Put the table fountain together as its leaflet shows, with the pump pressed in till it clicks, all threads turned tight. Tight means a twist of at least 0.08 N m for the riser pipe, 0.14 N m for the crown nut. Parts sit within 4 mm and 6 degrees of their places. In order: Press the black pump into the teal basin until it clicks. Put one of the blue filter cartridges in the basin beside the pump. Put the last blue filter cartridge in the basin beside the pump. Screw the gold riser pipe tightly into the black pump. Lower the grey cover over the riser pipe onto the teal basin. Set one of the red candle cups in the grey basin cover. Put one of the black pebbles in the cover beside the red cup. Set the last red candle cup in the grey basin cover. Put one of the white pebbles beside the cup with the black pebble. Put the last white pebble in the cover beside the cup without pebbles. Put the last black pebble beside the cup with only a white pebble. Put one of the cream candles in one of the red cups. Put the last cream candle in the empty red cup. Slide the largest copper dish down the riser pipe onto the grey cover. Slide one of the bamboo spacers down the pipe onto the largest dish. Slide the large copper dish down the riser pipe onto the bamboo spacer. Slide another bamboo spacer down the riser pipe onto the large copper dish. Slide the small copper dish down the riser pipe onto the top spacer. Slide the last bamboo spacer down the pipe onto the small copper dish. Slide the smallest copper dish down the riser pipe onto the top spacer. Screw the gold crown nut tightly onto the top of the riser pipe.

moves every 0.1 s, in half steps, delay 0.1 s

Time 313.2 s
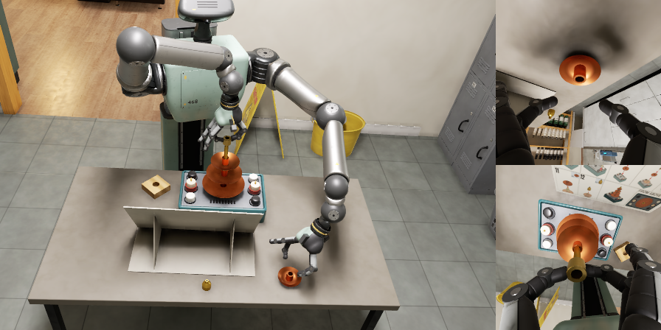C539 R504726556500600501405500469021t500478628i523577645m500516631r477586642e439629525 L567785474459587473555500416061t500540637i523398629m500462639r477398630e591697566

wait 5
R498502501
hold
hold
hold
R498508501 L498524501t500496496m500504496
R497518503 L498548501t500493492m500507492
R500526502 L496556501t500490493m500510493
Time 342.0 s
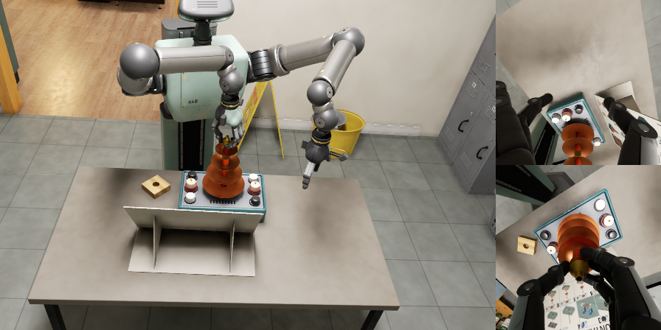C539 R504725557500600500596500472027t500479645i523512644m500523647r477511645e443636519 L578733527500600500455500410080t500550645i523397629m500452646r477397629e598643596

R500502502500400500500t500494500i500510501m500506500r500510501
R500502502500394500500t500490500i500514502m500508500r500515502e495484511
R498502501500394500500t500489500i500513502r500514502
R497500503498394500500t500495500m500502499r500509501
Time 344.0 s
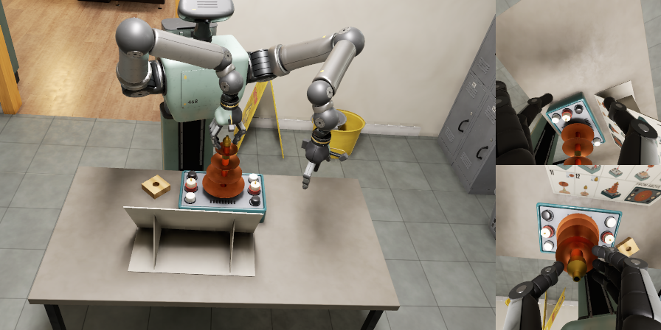C539 R504726557499600501409500459044t500468645i523529646m500530647r477529647e438623531 L578733527500600500455500410080t500550645i523397629m500452646r477397629e598643596

R498500501500396498500
R498500500500396500500e498486516
R500502500500396500500
R500502502500396500500
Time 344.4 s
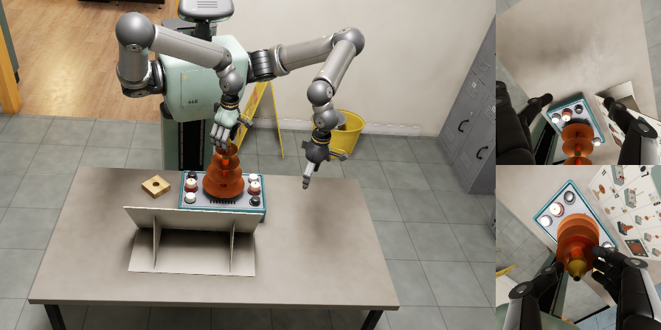C539 R504725556500600501464500407044t500468645i523529646m500530647r477529647e438620534 L578733527500600500455500410080t500550645i523397629m500452646r477397629e598643596

R500502502500396500500e499486518
R500502502500394500500
R500500502500396498500
R500500502500404498500
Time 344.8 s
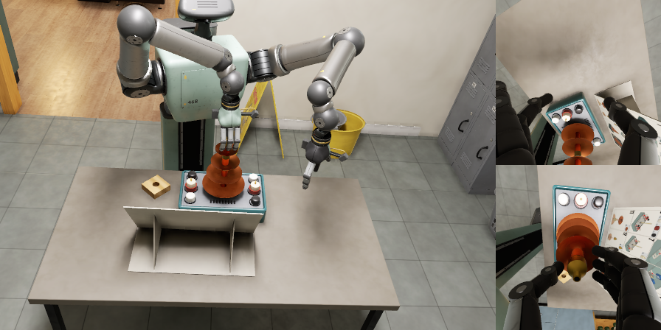C539 R505726557499600501540501409044t500468645i523529646m500530647r477529647e438618538 L578733527500600500455500410080t500550645i523397629m500452646r477397629e598643596

R498502501500440500500
R498502501500478500500
hold
hold
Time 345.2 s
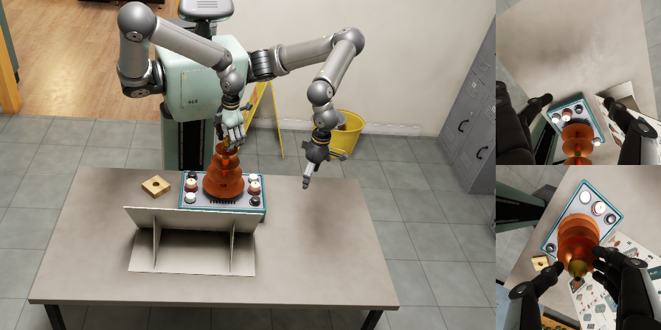C539 R505726557500600501571501430044t500468645i523529646m500530647r477529647e438617539 L578733527500600500455500410080t500550645i523397629m500452646r477397629e598643596

R497502503500504500500t500501500i500498500m500498500r500498500
R497502505500506500500t500505500i500495500m500495500r500494500
R497502503500506500500t500508500i500492500m500492500r500491500
R498502501498506500500t500511500i500490500m500490500r500489500
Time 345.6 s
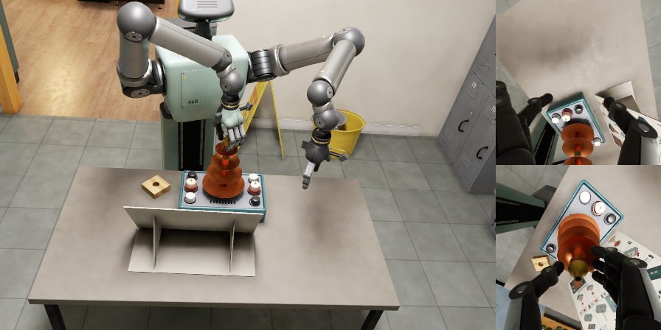C539 R504726557500600501569501428039t500470645i523526646m500527647r477526647e438617539 L578733527500600500455500410080t500550645i523397629m500452646r477397629e598643596

R498502501498506500500t500512500i500489500m500489500r500493500
R497500503500512500500t500505500i500495500m500495500r500494500e499498504
R497502503500546500500t500499500i500495500m500500499r500496500
R500502502500582500500t500504498i500500499m500495498r500498499
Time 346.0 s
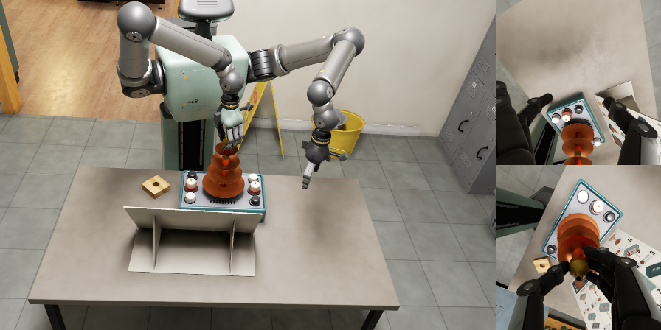C539 R504725557500600500561500421026t500478645i523517647m500522648r477517647e438617539 L578733527500600500455500410080t500550645i523397629m500452646r477397629e598643596

R500502502500600500500t500510496i500497498m500493497r500497498e502510484
R500502502500604500500t500513495i500496498m500491498r500495498
R500502502500604500500
R500500500500604500500m500490497e502512484
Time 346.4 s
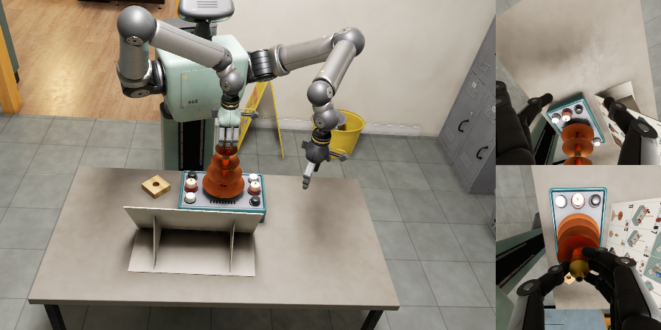C539 R504726557500600500493500400023t500481644i523513645m500522647r477512645e438620535 L578733527500600500455500410080t500550645i523397629m500452646r477397629e598643596

R500502500500604500500t500510497m500489497
R500502500500604500500i500499500
R498500500500604500500e502512486
R498502500500606500500i500499500r500499500
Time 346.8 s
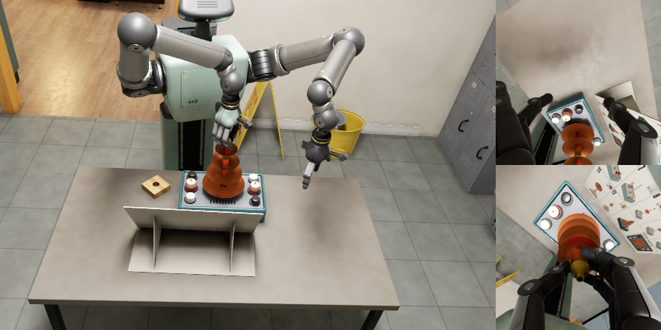C539 R505726557500600501419500442023t500481644i523511645m500522647r477511645e439623531 L578733527500600500455500410080t500550645i523397629m500452646r477397629e598643596

R498502500500604500500t500511496
R498502500500604500500i500499500m500488497e501510488
R498502501500604500500
R496502501500606500500
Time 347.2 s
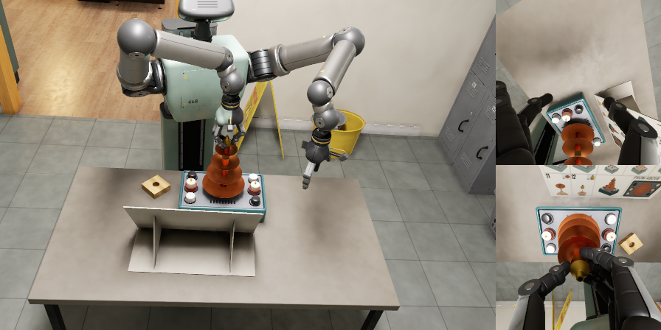C539 R505726557500600501400500506023t500481644i523511645m500522647r477510645e439626528 L578733527500600500455500410080t500550645i523397629m500452646r477397629e598643596

R496502499500604500500
R496502501500604500500e502510490
R498502501500604500500
R497502503500604500500
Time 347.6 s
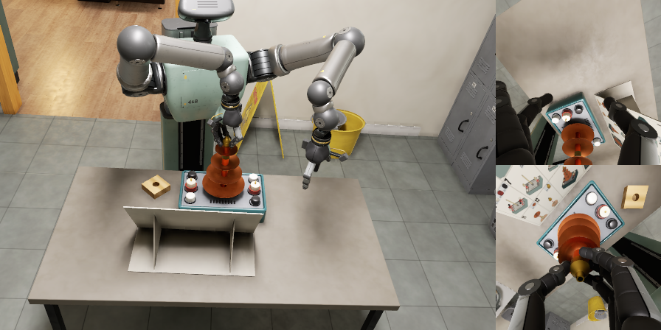C539 R505726556500600501433500574023t500481644i523510645m500522647r477510645e440628525 L578733527500600500455500410080t500550645i523397629m500452646r477397629e598643596

R498502501500604500500e504512491
R496502501500604502500
R497502503500604502500
R497502503500602500500e504512491
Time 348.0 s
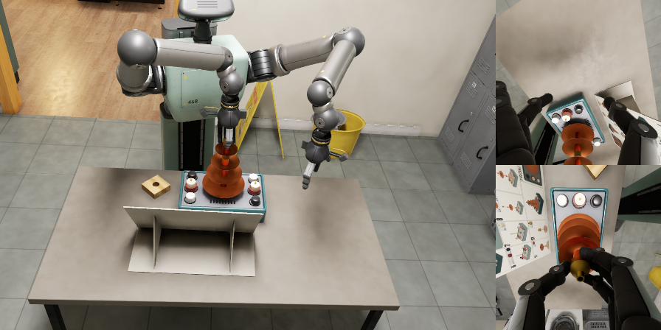C539 R504726556500600501504499600023t500481644i523510645m500522647r477510645e441631523 L578733527500600500455500410080t500550645i523397629m500452646r477397629e598643596

R497502503498606500500
R497502503498604500500
R499502504500604500500e504512493
R499502504500604500500
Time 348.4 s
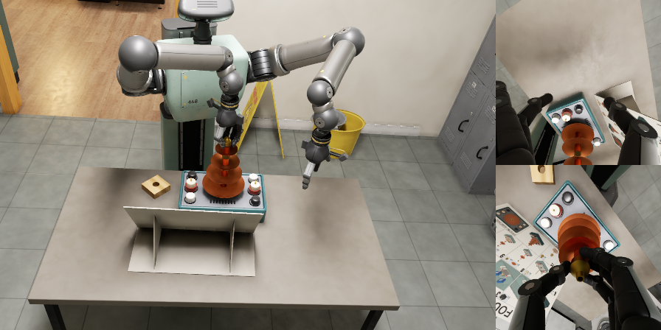C539 R504726556500600500579500561023t500481644i523510645m500522647r477510645e441634521 L578733527500600500455500410080t500550645i523397629m500452646r477397629e598643596

R499502504500604500500
R499502504500604500500e506510491
R500502502500606500500
R499502504500598500500
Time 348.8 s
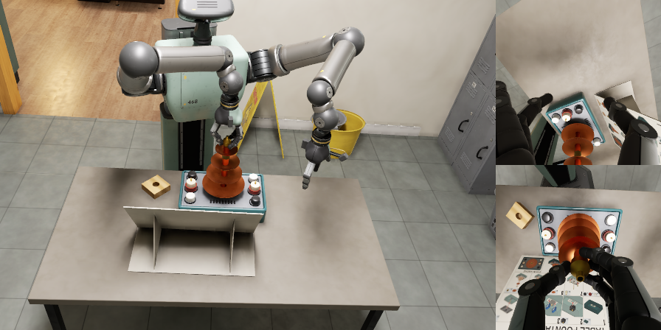C539 R504726557500600500600500497023t500481644i523510645m500522647r477510645e442636519 L578733527500600500455500410080t500550645i523397629m500452646r477397629e598643596

R500502502500560500500
Rt500510497m500487496r500499500
hold
hold
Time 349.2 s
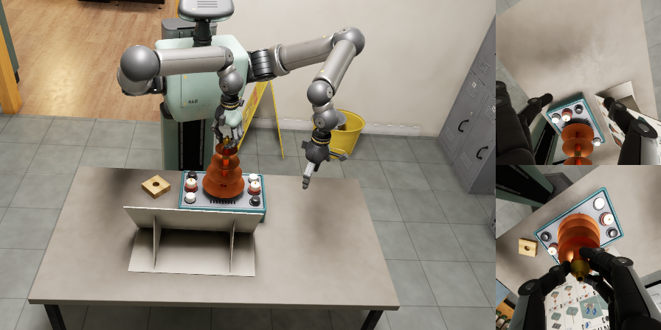C539 R504726557500600500592500462023t500481645i523510645m500522647r477509645e443638518 L578733527500600500455500410080t500550645i523397629m500452646r477397629e598643596

Rt500505498m500493498
R502502500500496500500t500500499m500500501r500501500
R502502500500494500500t500499500i500501500m500501500
R502502500500488500500r500502500
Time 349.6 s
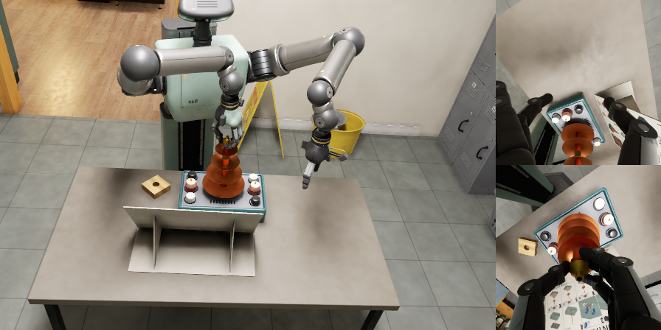C539 R504726557500600500593500464026t500479645i523510645m500522648r477509645e443638518 L578733527500600500456500410080t500550645i523397629m500452646r477397629e598643596

R502500500500454500500t500500499i500502500m500502500r500502500e498490510
R500500502500416500500i500502500m500502500r500502500
R500502502498400500500t500497500i500506501m500505500r500506501
R500502502500394500500t500492499i500513501m500507499r500514501e496486509
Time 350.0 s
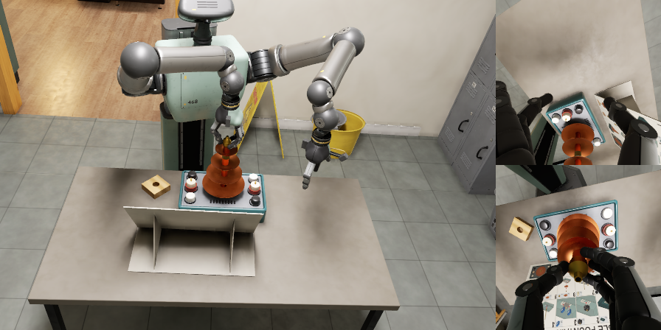C539 R505726557500600500599500515030t500477645i523513645m500525647r477512645e443636520 L578733527500600500455500410080t500550645i523397629m500452646r477397629e598643596

R500502502500394500500t500489500i500515502m500508500r500516502
R498500501500396500500i500512501m500505499r500513501
R495500503500396500500t500497501m500501500e492488506
R495502503500398500500
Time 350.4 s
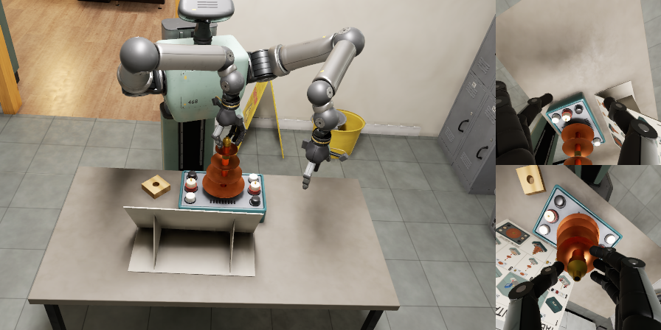C539 R505726557500600500552500586046t500467645i523528646m500531647r477528646e442633522 L578733527500600500455500410080t500550645i523397629m500452646r477397629e598643596

R498502501500396500500i500502500m500498500e493486511
R498502501500394500500t500501500
R498500501500396498500m500499500
R498502501500396500500e494486509
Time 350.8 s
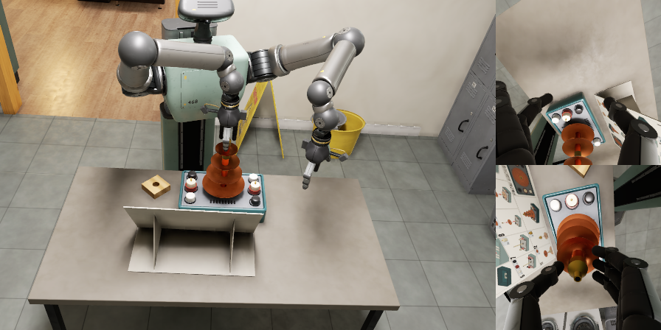C539 R504726557500600501485500599044t500468645i523529646m500530647r477529646e440630524 L578733527500600500455500410080t500550645i523397629m500452646r477397629e598643596

R498502501500398500500
R500500502500396500500
R498502501500396500500e495486513
R498502501500394500500
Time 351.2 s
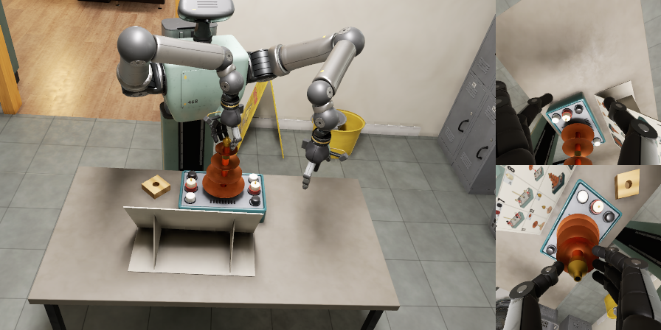C539 R504726557500600501420499560043t500468645i523529646m500530647r477529646e440627527 L578733527500600500455500410080t500550645i523397629m500452646r477397629e598643596

R498500501500396500500
R498500500500398498500
R498502500500396498500e495486513
R498502500500396500500
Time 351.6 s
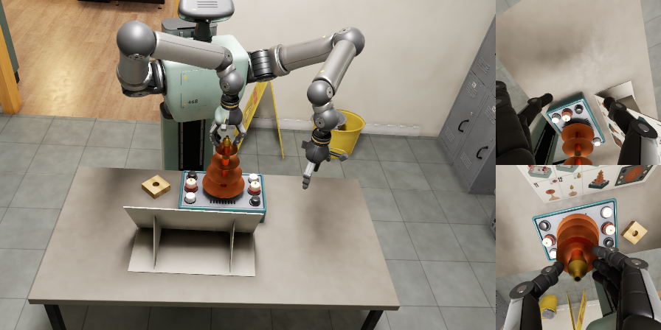C539 R504726557500600501401500487043t500468645i523529646m500530647r477529646e439625529 L578733527500600500455500410080t500550645i523397629m500452646r477397629e598643596

R498502501500396500500
R500500502500396498500e496486516
R500500500500396498500
R498502500500396500500
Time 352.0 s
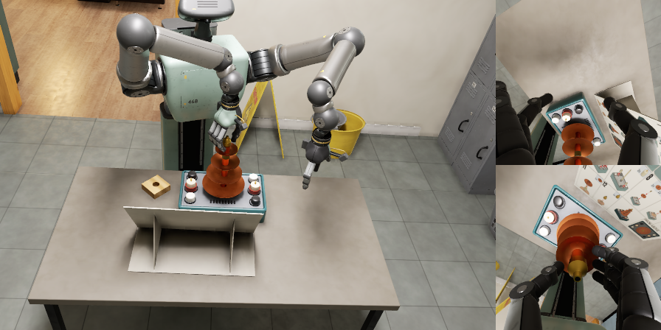C539 R504726557500600501438500421043t500468645i523529646m500530647r477529646e438622532 L578733527500600500455500410080t500550645i523397629m500452646r477397629e598643596

R500502502500394500500
R500500502500394500500e497486520
R500500502500396498500
R498502501500396498500
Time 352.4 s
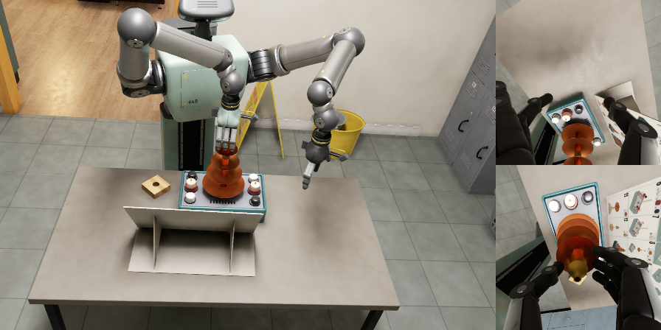C539 R505726557500600501511501401043t500468645i523529646m500530647r477529646e438619536 L578733527500600501456500410080t500550645i523397629m500452646r477397629e598643596

R498502501500396500500e499486518
R500502502498402500500
R500500502498438500500
hold
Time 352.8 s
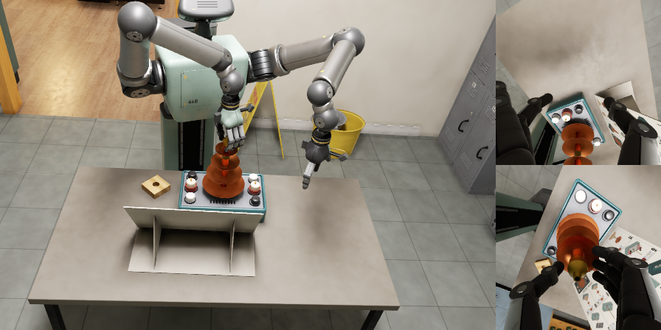C539 R505726557500600500569500428043t500468645i523529646m500530647r477529646e438617539 L578733527500600500455500410080t500550645i523397629m500452646r477397629e598643596

hold
hold
R497502503500502500500t500504500i500497500m500496500r500497500
R497504503500504500500t500507500i500493500m500493500r500493500
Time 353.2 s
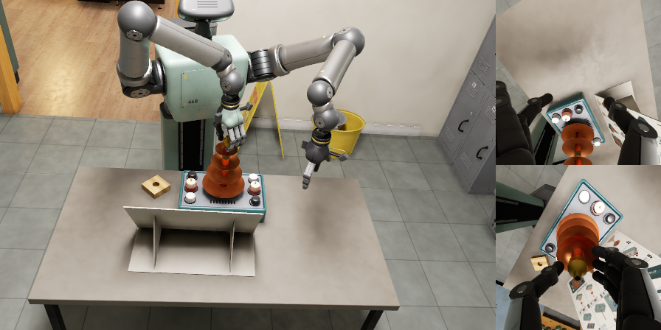C539 R504726557500600500570500428042t500469645i523529646m500529647r477529646e438617539 L578733527500600500455500410080t500550645i523397629m500452646r477397629e598643596

R497504503500506500500t500510500i500490500m500490500r500490500
R497502503500506500500t500512500i500489500m500489500r500489500
R498500501500506500500t500502500i500499500m500499500r500499500
R498500501500512500500t500504498i500500499m500498498r500500499
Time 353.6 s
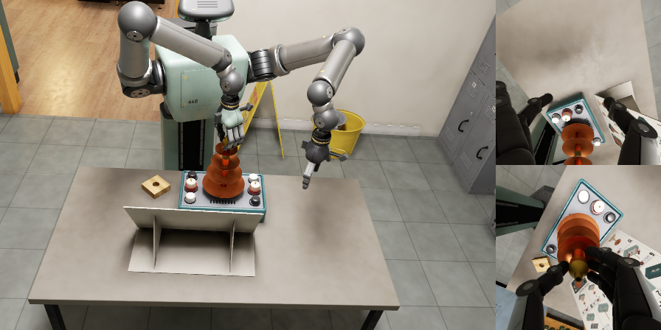C539 R504726557500600500567500426026t500478646i523519646m500522648r477519647e438617539 L578733527500600500455500410080t500550645i523397629m500452646r477397629e598643596

R500502502500546500500t500508497i500499499m500495498r500499499
R500502502500582500500t500511496i500496499m500493498r500496499e501510488
R500502502500602500500m500493498r500496499
R500502502500604500500t500510497i500495499m500490498r500495499
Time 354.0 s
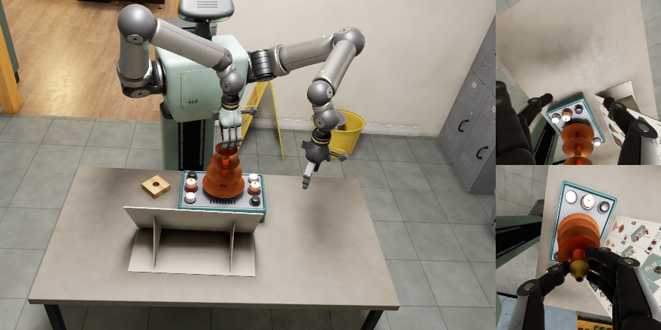C539 R504726557499600500521500402023t500480644i523518645m500522646r477517645e438619537 L578733527500600500456500410080t500550645i523397629m500452646r477397629e598643596

R500502500500602500500e502510484
R500502500500606500500
R500502500498606500500t500510497i500498500m500489497r500498500
R498502500500604500500e502512486
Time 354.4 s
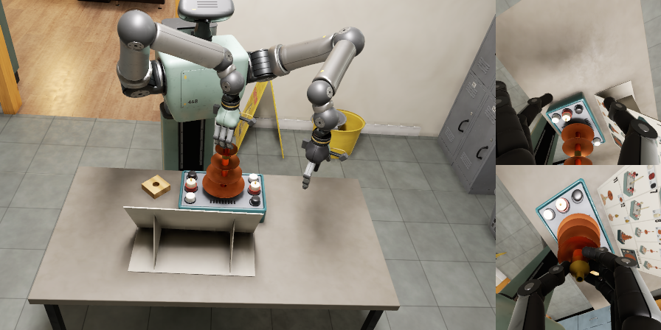C539 R505726557500600500446500416023t500481644i523514645m500521647r477514645e439622533 L578733527500600500456500410080t500550645i523397629m500452646r477397629e598643596

R498502500500602500500m500488497
R498502500500604500500i500499500r500499500
R498502500500604500500t500511497r500499500
R498502500500604500500e503512486
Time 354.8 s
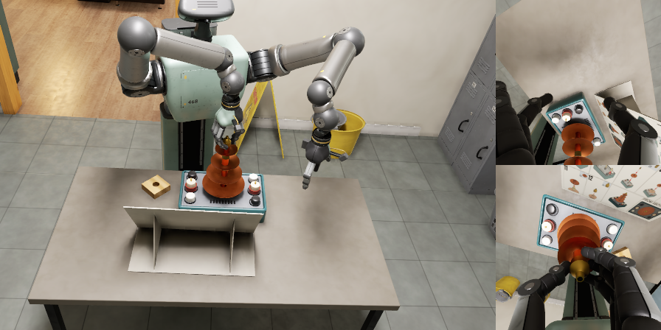C539 R505726557500600501403500477023t500481644i523513645m500521647r477512645e439625529 L578733527500600500455500410080t500550645i523397629m500452646r477397629e598643596

R498502501500604500500
R498502501500606500500
R496502501500604500500t500510496i500499500m500486496r500499500e502512490
R496502501500604500500
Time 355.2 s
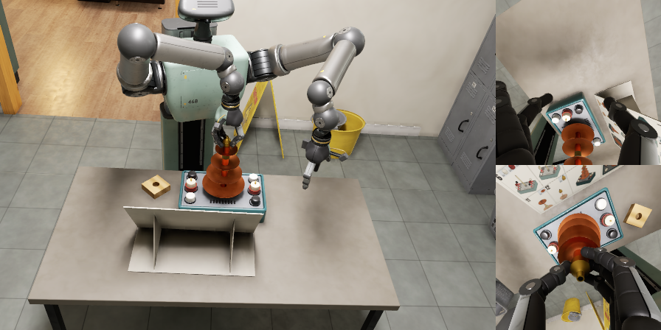C539 R505726557500600501414500552022t500482645i523513645m500522647r477512645e440627527 L578733527500600501455500410080t500550645i523397629m500452646r477397629e598643596

R498502501500602500500
R498504501500602500500e505512489
R498504501500604500500
R495502503500604500500
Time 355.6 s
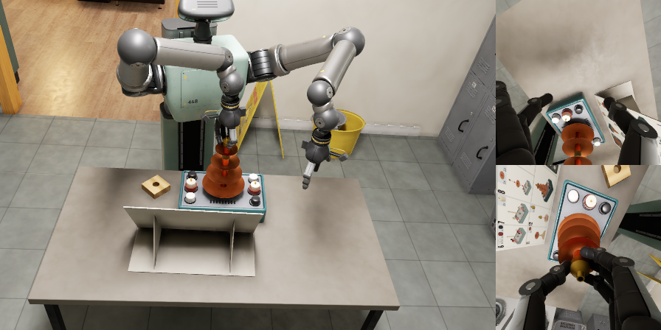C539 R505726556501600501475500597022t500482645i523512645m500522647r477511645e440630524 L578733527500600500455500410080t500550645i523397629m500452646r477397629e598643596

R497502503500604500500e504512491
R497502503500604502500
R497502503500604500500
R499502504500604500500e504512493
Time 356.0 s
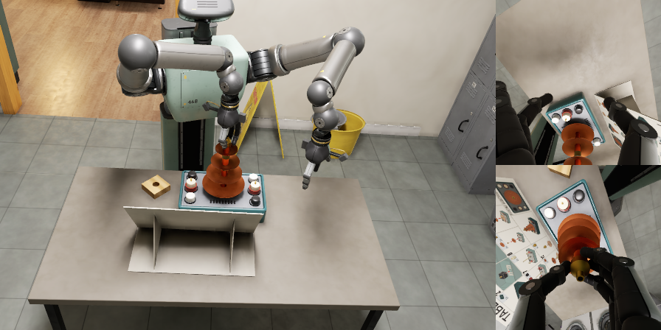C539 R504726556500600500550500587022t500481645i523512645m500522647r477511645e441633521 L578733527500600500455500410080t500550645i523397629m500452646r477397629e598643596

R499502504500604500500
R499502504500604500500
R499502504500604500500e506510491
R500504502500606500500
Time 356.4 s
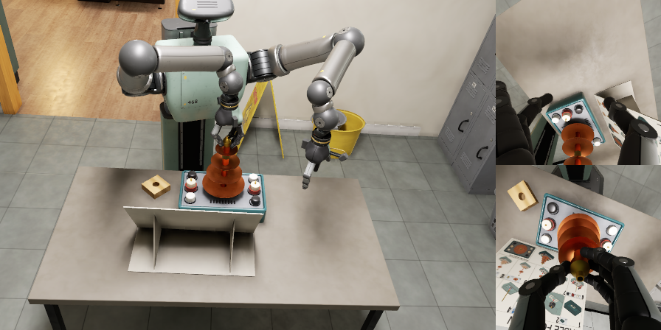C539 R504726557500600500599500517022t500481645i523512645m500522647r477511645e442635520 L578733527500600500455500410080t500550645i523397629m500452646r477397629e598643596

R500504502500602500500
R499502504500596500500e505508497
R500502502500560500500
R500502502500522500500
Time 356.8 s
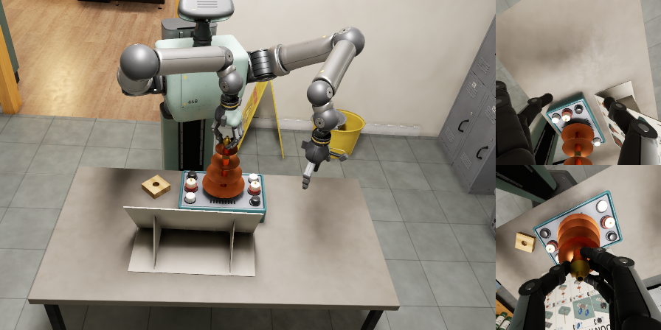C539 R504726557500600500593500464022t500481645i523512645m500522647r477511645e443637519 L578733527500600501456500410080t500550645i523397629m500452646r477397629e598643596

hold
hold
R500502500500498500500t500508497m500490497
R502502500500496500500t500503499m500496499
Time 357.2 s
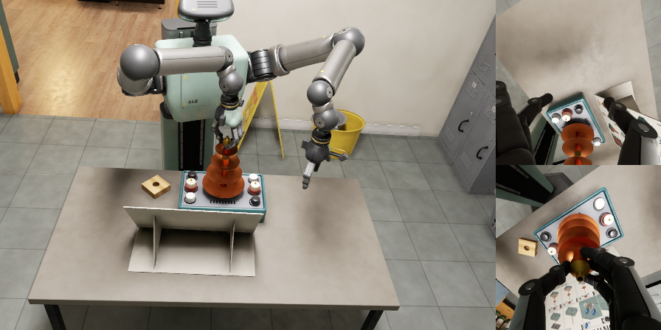C539 R504726557500600500593500463023t500481645i523512645m500522647r477511645e443637519 L578733527500600500455500410080t500550645i523397629m500452646r477397629e598643596

R502502500500494500500t500499500m500501500
R502502500500486500500i500501500r500501500
R502502500500452500500i500502500m500501500r500502500
R501502502498416500500t500500499m500502500
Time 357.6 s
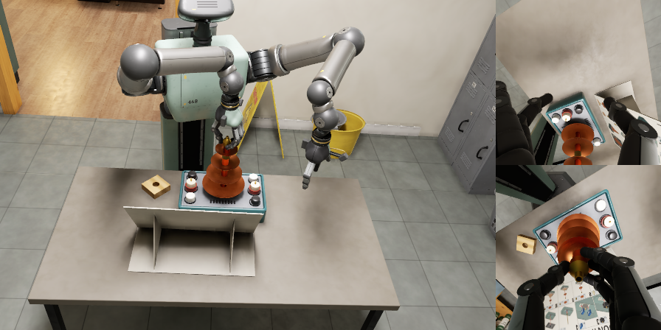C539 R505726557500600501599500488027t500478645i523513645m500523647r477512645e443637519 L578733527500600500455500410080t500550645i523397629m500452646r477397629e598643596

R500502502498400500500t500498499i500504500m500504500r500504500
R500502500500396500500t500495500i500509501m500506500r500510501e495486511
R500500500500394500500t500491499i500513501m500508499r500514501
R498500501500396500500t500490499i500512501m500505499r500513501
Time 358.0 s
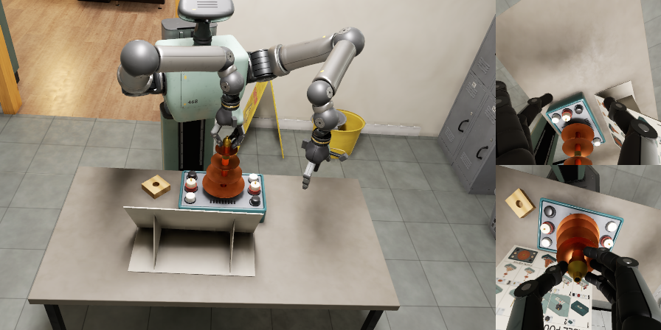C539 R505726557500600500585500553037t500473645i523521646m500528647r477521646e442634521 L578733527500600501455500410080t500550645i523397629m500452646r477397629e598643596

R497502503500398500500t500495500i500508501e494486509
R495502503500398500500i500505501m500499500
R495500503500396500500m500499500
R498502501500396500500
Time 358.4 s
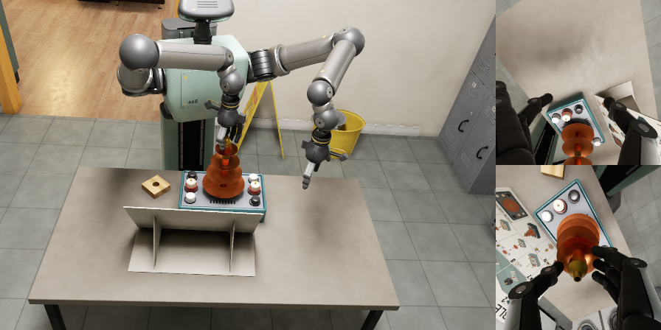C539 R504726557500600500514500599044t500468645i523529647m500530647r477529646e441632523 L578733527500600500455500410080t500550645i523397629m500452646r477397629e598643596

R498502501500396500500t500501500e495486511
R498502501500396500500
R498500501500398500500
R498500501500396500500e495486513
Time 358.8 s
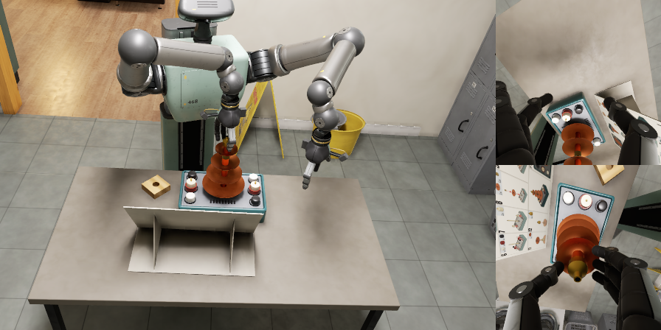C539 R504726557500600501441499580043t500469645i523529647m500530647r477529646e440629525 L578733527500600500455500410080t500550645i523397629m500452646r477397629e598643596

R498502500500398498500r500501501
R498502501500394498500
R498500501500394500500e497484514
R498502500500396500500
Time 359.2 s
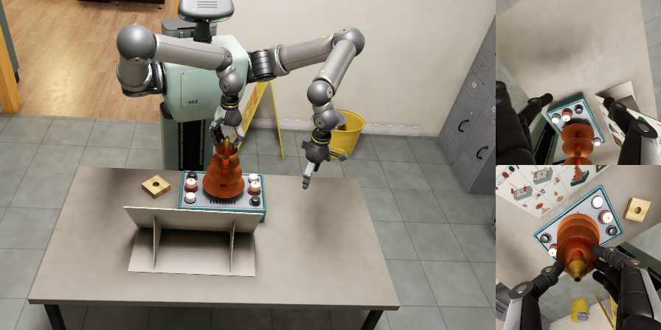C539 R504726557500600501403500524043t500469645i523529647m500530647r477530647e439626528 L578733527500600500455500410080t500550645i523397629m500452646r477397629e598643596

R500502500500398500500
R498502500500398500500e496486516
R498500501500396498500
R500500502500396498500
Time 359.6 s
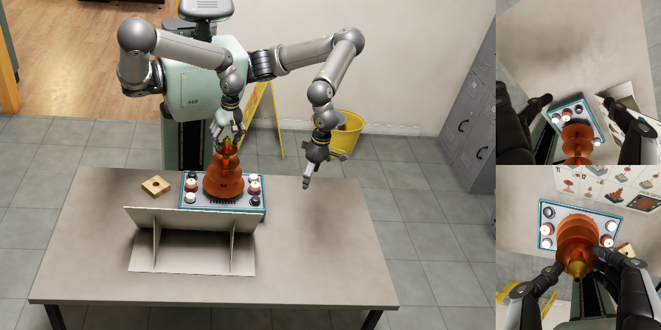C539 R504726557500600501413500450043t500469645i523529647m500530647r477530647e439623531 L578733527500600501456500410080t500550645i523397629m500452646r477397629e598643596

R500500500500396500500
R500502500500398500500e499486518
R500502502500396498500
R498502501500396498500
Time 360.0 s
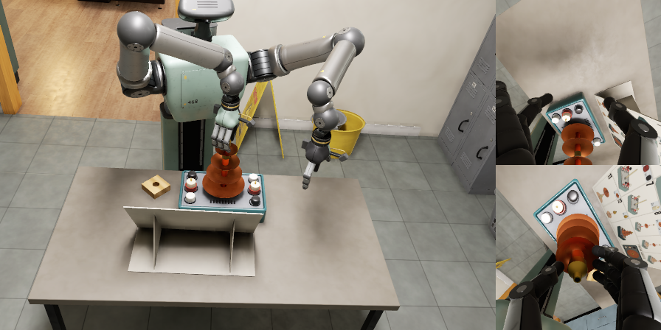C539 R505726557500600501473501404043t500469645i523529647m500530647r477530647e438621534 L578733527500600500455500410080t500550645i523397629m500452646r477397629e598643596

R498500501500394500500
R500502502498396500500e501484521
R500502502500396500500
R500500502500404500500
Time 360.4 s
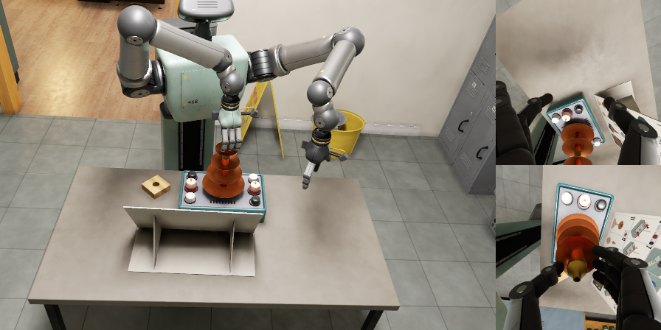C539 R505726557500600500550500413043t500469645i523529647m500530647r477530647e438618538 L578733527500600500455500410080t500550645i523397629m500452646r477397629e598643596

R498500501500440500500
hold
hold
R500502502500500498500
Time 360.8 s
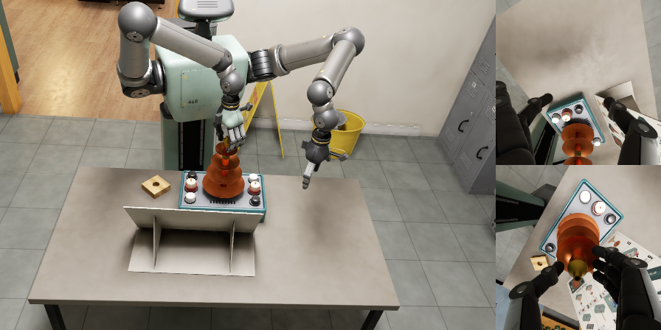C539 R505726557499600500571501429043t500469645i523529647m500530647r477530647e438617539 L578733527500600500455500410080t500550645i523397629m500452646r477397629e598643596

hold
R498502501500500500500
Rt500501500i500498500m500498500r500498500
R497502503500502500500t500505500i500494500m500495500r500494500
R495502503500506500500t500508500i500491500m500492500r500491500
